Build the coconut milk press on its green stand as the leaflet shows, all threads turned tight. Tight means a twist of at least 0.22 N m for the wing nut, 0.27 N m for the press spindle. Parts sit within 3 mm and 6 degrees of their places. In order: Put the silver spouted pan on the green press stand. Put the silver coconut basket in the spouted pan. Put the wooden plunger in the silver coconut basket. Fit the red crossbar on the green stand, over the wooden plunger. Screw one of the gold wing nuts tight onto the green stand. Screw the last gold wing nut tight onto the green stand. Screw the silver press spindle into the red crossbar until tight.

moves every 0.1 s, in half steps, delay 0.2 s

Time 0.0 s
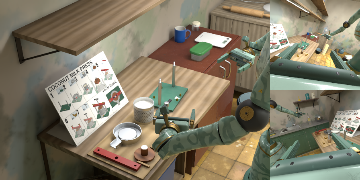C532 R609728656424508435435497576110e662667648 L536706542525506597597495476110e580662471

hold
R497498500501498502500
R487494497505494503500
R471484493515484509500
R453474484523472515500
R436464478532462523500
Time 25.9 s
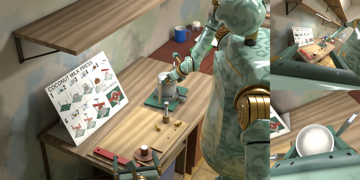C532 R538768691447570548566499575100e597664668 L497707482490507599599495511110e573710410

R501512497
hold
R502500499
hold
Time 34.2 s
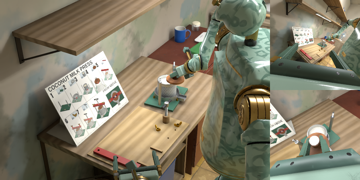C532 R546750679456564562581500558031e603654667 L497707482490506599599495511110e573710410

hold
hold
R502500499
R499500503
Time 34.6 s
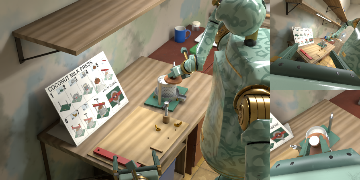C532 R545751680457564564583500555031e602656668 L497707482490507599599495511110e573710410

R492502513502500499500
R483504525
R477504533
R476502536503500501500
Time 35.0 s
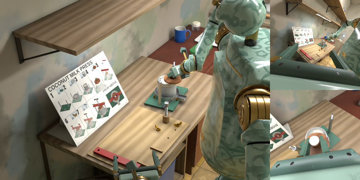C532 R543752683458564564583500555031e601657668 L497707482490506599599495511110e573710410

R480502534
R482504529502500499500
R490514514
R497522503
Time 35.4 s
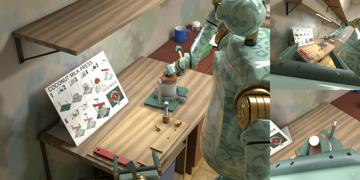C532 R539753691458563565583499555031e599658668 L497707482490507599599495511110e573710410

R502526499
R502526499
R500526500
R499524498
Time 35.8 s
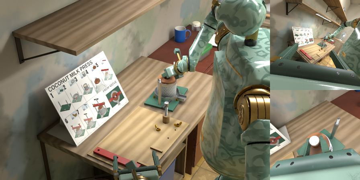C532 R538759691458563565583499555031e596662669 L497707482490507599599495511110e573710410

R502514499
hold
hold
hold
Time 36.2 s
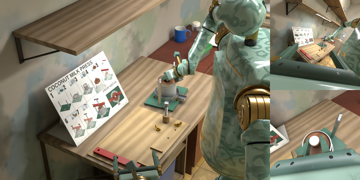C532 R538762691457563565583499555031e594664669 L497707482490506599599495511110e573710410

R502502499500500500515
hold
hold
hold
hold
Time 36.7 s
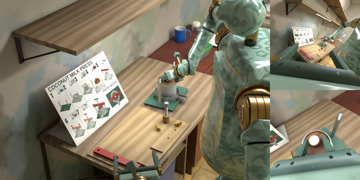C532 R538762691457563565583499555046e594664669 L497707482490506599599495511110e573710410

hold
R509478489
R518458473499500498500
R535460448496496495500
R545476426491494492503
R521496411487492487500
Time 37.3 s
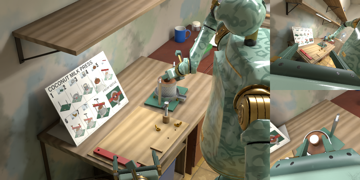C532 R541757687458564565583498556046e598659668 L497707482490507599599495511110e573710410

R488510401484490484500
R460516401484490484500
R447516406487492485500
R442516410487492485500
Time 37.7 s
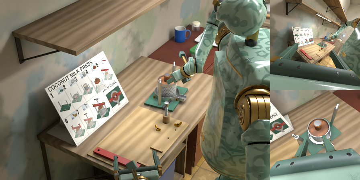C532 R543756667461574555579496561049e596661669 L497707482489506599599495511110e573710410

R439516413485490488500
R437516414485490488500
R437516414487492487500e427550484
R437514414487492487500e421544478
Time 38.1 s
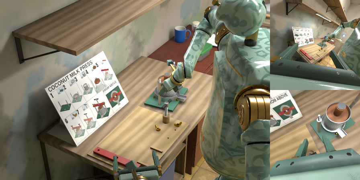C532 R530760648465582545575495566049e584673667 L497707482490507599599495511110e573710410

R438514415487492487503
R438514415487492486500
R438514415485492486500
R438512415485492488500
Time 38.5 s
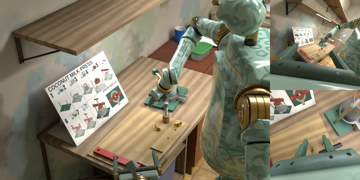C532 R516764629472589535570494571052e566683661 L497707482489507599599495511110e573710410

R439514413487490487500
R439514413487490487500
R438516415485492488500
R440518417485492488500
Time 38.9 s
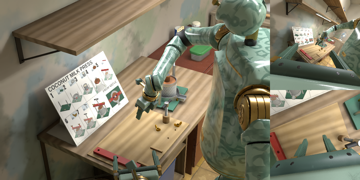C532 R502767610480595524565494576052e550690650 L497707482489507599599495511110e573710410

R440518415485492488503
R438520417487492487500
R438524417487492487500
R439528419486492490500
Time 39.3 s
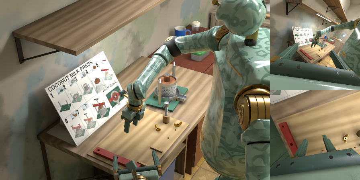C532 R489771592489599513560496580052e537695635 L497707482489507599599495511110e573710410

R443530424486492490500
R454526438489492491500
R465518453492494494500
R482510477
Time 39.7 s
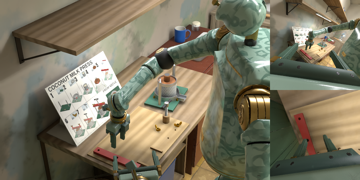C532 R476778574498600503555499584055e528699616 L497707482489507599599495511110e573710410

hold
R501502502
hold
R500500500500500500500
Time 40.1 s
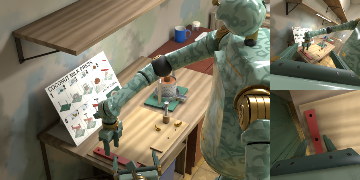C532 R472780570500600500553500585055e527700611 L497707482490506599599495511110e573710410

hold
R501502502
R501514504
R503528503
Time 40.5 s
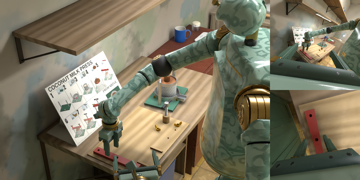C532 R472780570500600500553500585055e527700611 L497707482490506599599495511110e573710410

R503534501
R500534500
R500530500
R501526502500500500460
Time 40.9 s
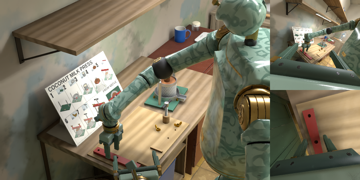C532 R473786570500600500553500585055e528703607 L497707482490506599599495511110e573710410

R500514500500500500460
R500502500500500500460
hold
hold
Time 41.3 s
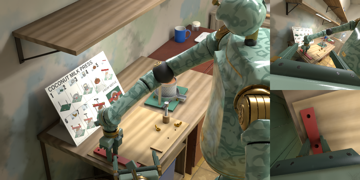C532 R473790570500600500553500585034e528704605 L497707482490506599599495511110e573710410

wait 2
R503472501
R506444506500502500500e494474544
R514420523500512500500e496460571
R529406541500520500500
